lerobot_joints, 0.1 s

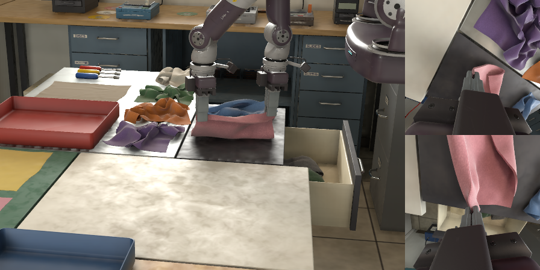R joints -25 57 0 127 2 -6 0, 345 -57 893, 4 1 -100, 39 -92 0, 6. L joints -19 55 37 45 0 42 42, 534 24 894, 1 -1 -100, 38 -92 1, 4. Torso joints 822. Base. Camera 334 1695 1456, 11 -93 -34, -99 -12 2
{"right_j1.pos": -25.1, "right_j2.pos": 56.9, "right_j3.pos": 0.1, "right_j4.pos": 126.5, "right_j5.pos": 2.4, "right_j6.pos": -6.0, "right_j7.pos": -0.2, "right_grip.pos": 7, "left_j1.pos": -19.2, "left_j2.pos": 55.4, "left_j3.pos": 37.1, "left_j4.pos": 44.9, "left_j5.pos": 0.1, "left_j6.pos": 41.7, "left_j7.pos": 41.8, "left_grip.pos": 5, "t1.pos": 822.2, "forward.pos": 0.0, "left.pos": 0.0, "turn_left.pos": 0.0}

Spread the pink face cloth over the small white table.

{"right_j1.pos": -24.5, "right_j2.pos": 53.3, "right_j3.pos": -1.1, "right_j4.pos": 127.7, "right_j5.pos": 0.3, "right_j6.pos": -1.9, "right_j7.pos": -3.2, "right_grip.pos": 7, "left_j1.pos": -17.8, "left_j2.pos": 50.9, "left_j3.pos": 38.0, "left_j4.pos": 47.8, "left_j5.pos": 0.6, "left_j6.pos": 42.8, "left_j7.pos": 45.0, "left_grip.pos": 0, "t1.pos": 822.2, "forward.pos": 0.0, "left.pos": -0.2, "turn_left.pos": 0.0}
